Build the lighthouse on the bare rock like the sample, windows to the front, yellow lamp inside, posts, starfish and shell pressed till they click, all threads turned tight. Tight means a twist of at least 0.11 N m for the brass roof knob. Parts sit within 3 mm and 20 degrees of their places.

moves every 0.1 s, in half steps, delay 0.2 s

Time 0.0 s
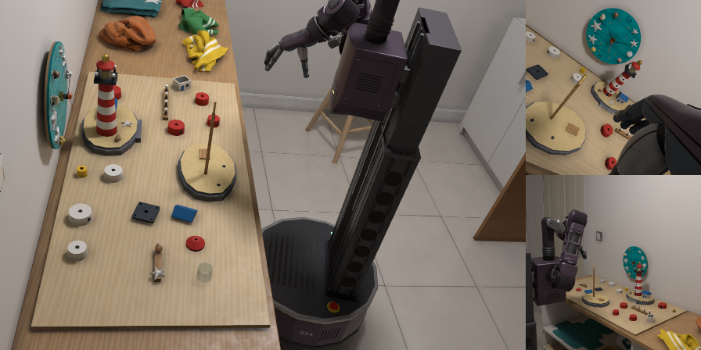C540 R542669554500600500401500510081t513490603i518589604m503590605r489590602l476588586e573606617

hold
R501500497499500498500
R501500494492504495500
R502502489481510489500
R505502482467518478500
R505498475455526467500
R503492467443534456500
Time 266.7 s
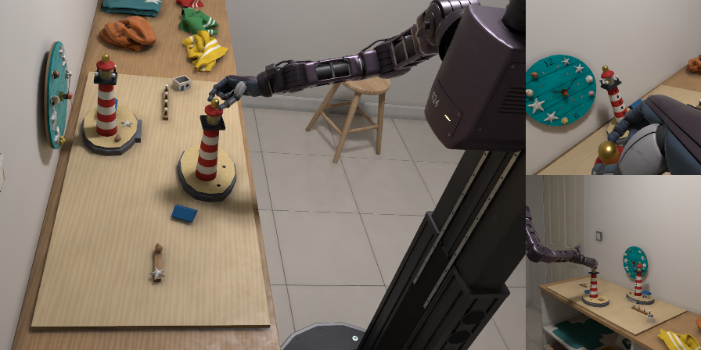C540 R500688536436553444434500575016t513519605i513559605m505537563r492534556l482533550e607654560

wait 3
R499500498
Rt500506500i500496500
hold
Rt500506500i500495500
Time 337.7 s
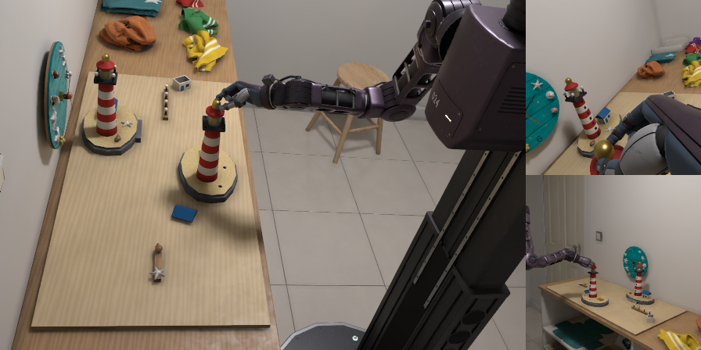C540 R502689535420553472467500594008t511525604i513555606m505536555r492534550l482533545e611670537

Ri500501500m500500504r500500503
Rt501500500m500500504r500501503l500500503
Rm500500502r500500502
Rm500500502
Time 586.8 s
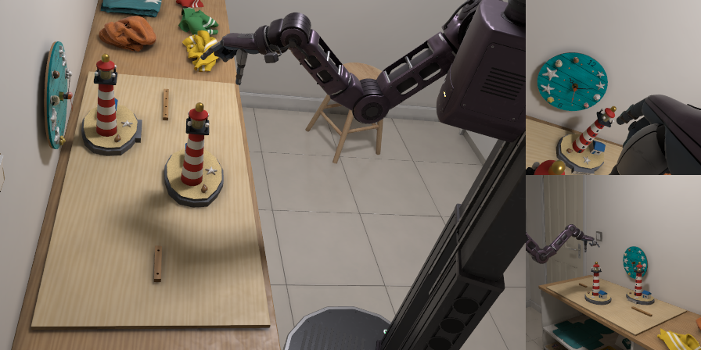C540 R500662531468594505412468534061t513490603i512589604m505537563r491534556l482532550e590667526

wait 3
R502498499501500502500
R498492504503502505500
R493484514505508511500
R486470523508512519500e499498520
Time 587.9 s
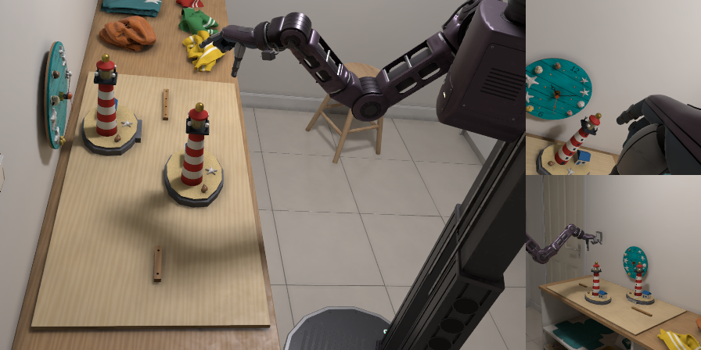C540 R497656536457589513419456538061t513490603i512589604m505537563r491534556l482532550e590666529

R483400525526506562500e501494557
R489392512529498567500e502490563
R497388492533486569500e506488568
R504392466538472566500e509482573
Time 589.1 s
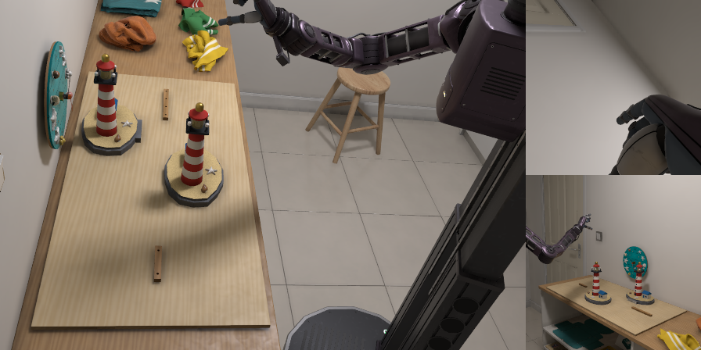C540 R499621513403512477497407465061t513490603i512589604m505537563r491534556l482532550e595653570

R546596420523450433500e476450522
R543588430518464429500e469450511
R539576439517476427500e462446503
R534570454517488427500e458444498
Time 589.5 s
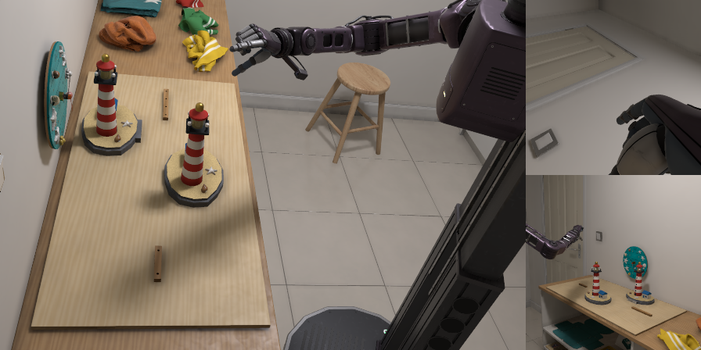C540 R508643497430553451479420443061t513490603i512589604m505537563r491534556l482532550e591645575

R528568473518502429500e462444496
R521566491520516432500e463442495
R513558508523528440500e468444495
R504552524523538447500e470442493
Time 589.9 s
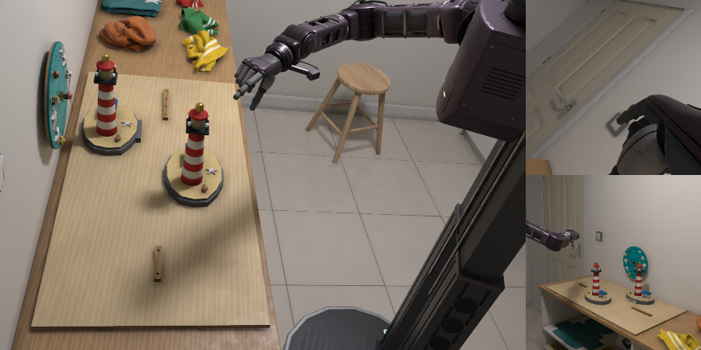C540 R515657489462581454453441434061t513490603i512589604m505537563r491534556l482532550e585637574

R495542537524546456500e471440492
R488534548522552464500e476444492
R483524554520556475500e477444491
R477514560516560485500e484450494
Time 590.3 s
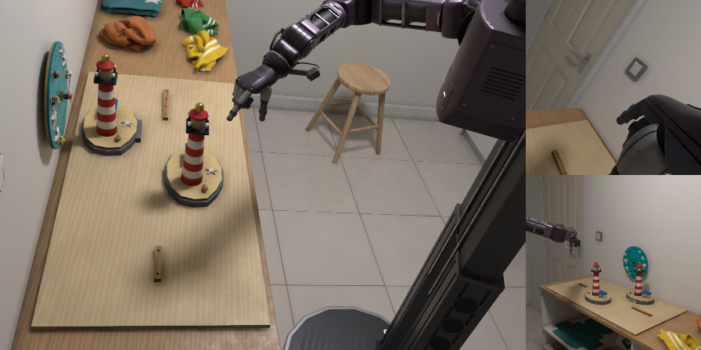C540 R516668495487596474422473443061t513490603i512589604m505537563r491534556l482532550e579626573

R472502563515560493500e486450493
R470492564513558501500e488452493
R471486562510554508500e491456494
R471480559506550513500e491458494
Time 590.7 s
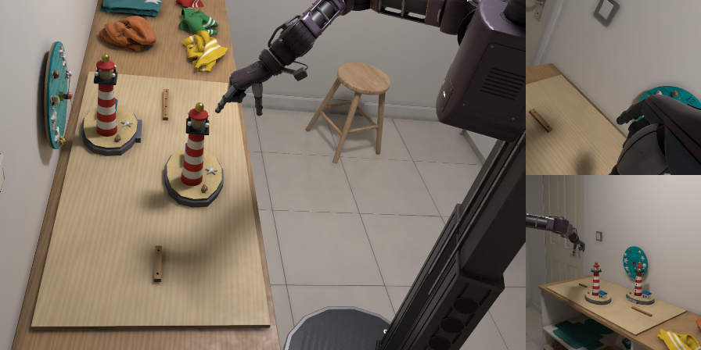C540 R512672508492599489404490476061t513490603i512589604m505537563r491534556l482532550e576616572

R474476555505546516500e491460494
R475474550504542517500e494468494
R478470543502534518500e496472493
R482476535502528518500e497478495
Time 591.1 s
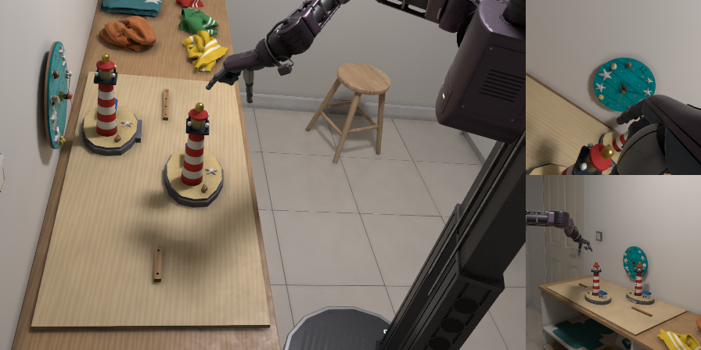C540 R505669520483598498402483509061t513490603i512589604m505537563r491534556l482532550e575608571

R486478530501522516500e497482495
R490480521500518512500e500484496
R494486513501512509500e501486497
R499490506500506504500
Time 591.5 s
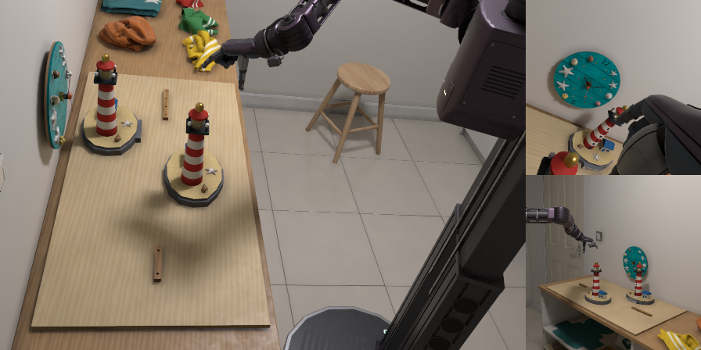C540 R501663529470595504409471530061t513490603i512589604m505537563r491534556l482532550e574602570

hold
hold
hold
hold
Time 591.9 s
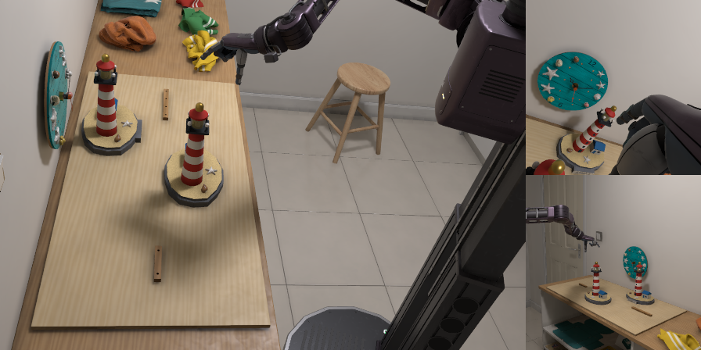C540 R500661531468595505412468534061t513490603i512589604m505537563r491534556l482532550e574601570

hold
R501500494
hold
R502500496
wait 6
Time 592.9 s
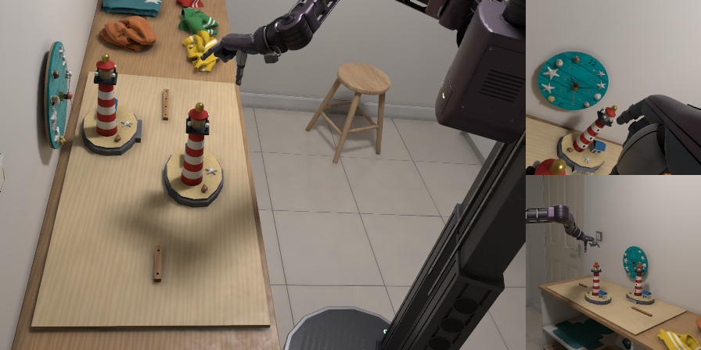C540 R500662531468595505411468534061t513490603i512589604m505537563r491534556l482532550e574601570

hold
R502494496
R502480496e500482500
R502466496e500468500
R502462496e499462498
R502474496e499474498
hold
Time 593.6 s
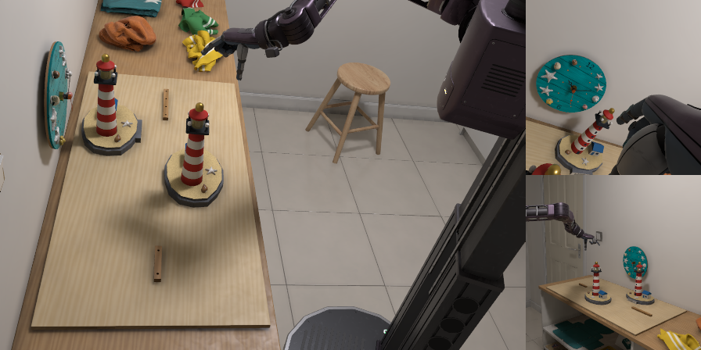C540 R500657531468595505411468534061t513490603i512589604m505537563r491534556l482532550e574596570

hold
hold
hold
hold
R498506497496498500500t500504501i500493502
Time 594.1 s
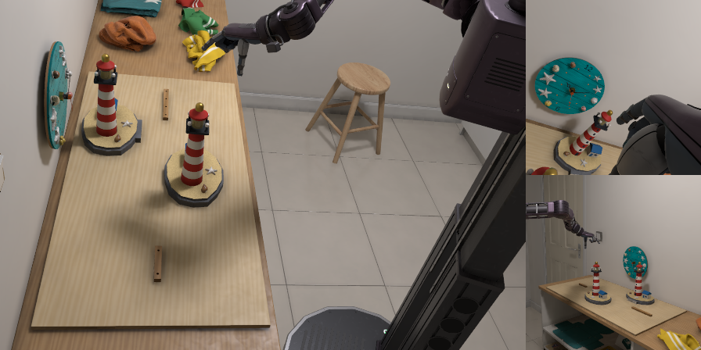C540 R500655531468595505411468534061t513490603i512589604m505537563r491534556l482532550e574594570

R496514498487498499500t500511501i500482502
R490530499478496495500t500512501
R484544498470492493500t500512500i500489500
R480552499465492494500t500511500i500490500
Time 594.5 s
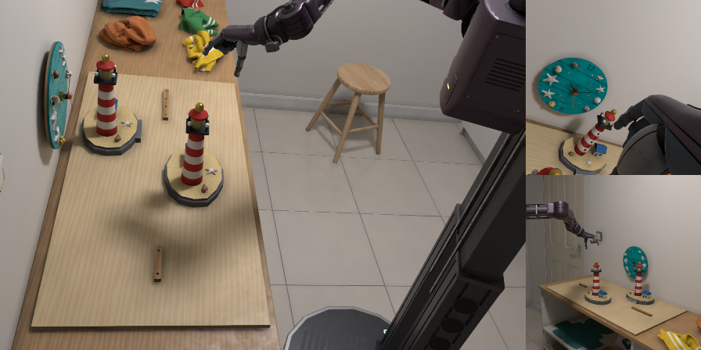C540 R499658531469595497411472535043t513499605i512574606m505537563r491534556l482532550e575597571

R478554500462492493500t500512500i500489500e509540511
R480554499461494494500t500512500i500495500e505540504
R480554499461496494500t500501500i500498500
R482554498462498493500t500503500i501493499m500500499r500500499l500501499
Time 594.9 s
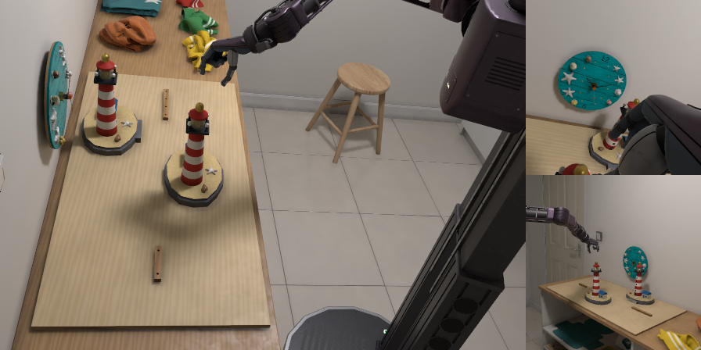C540 R494669530475593472408485535024t513513605i512563606m505537563r491534556l482532550e576605573

R482550498463498495500t500503500i500497500m500500499
R487540499471498495500m501500500
R490526499480500499500i500498500m500500501
R494510499490500499500t500502500i500501500l501500501
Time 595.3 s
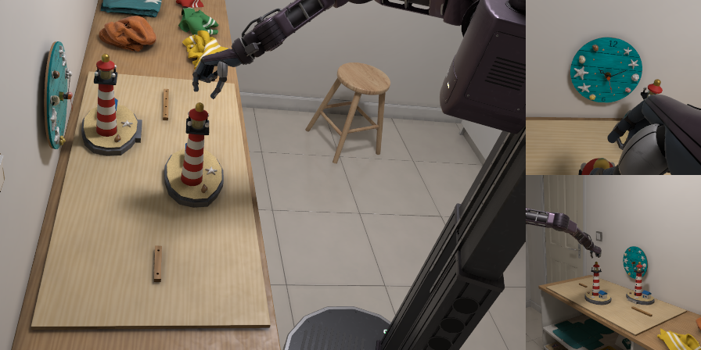C540 R491679530479584450407498536019t513516605i513560606m505537562r491534555l482533549e576613571

hold
hold
hold
R502500496502504499500
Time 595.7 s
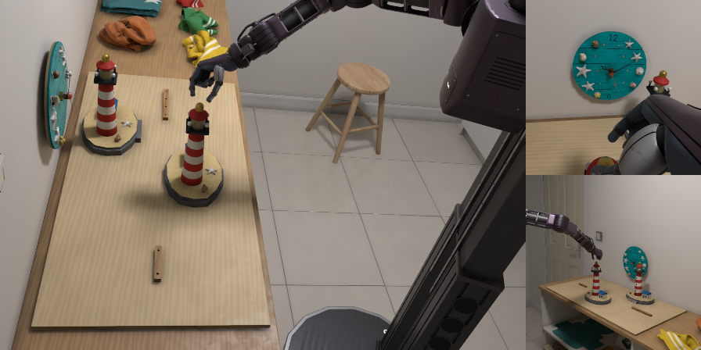C540 R490680530479582446407500536018t513518605i513561606m505537563r491534555l482533550e575614570

R503500498500506500500
R503500498500506500500
hold
hold
hold
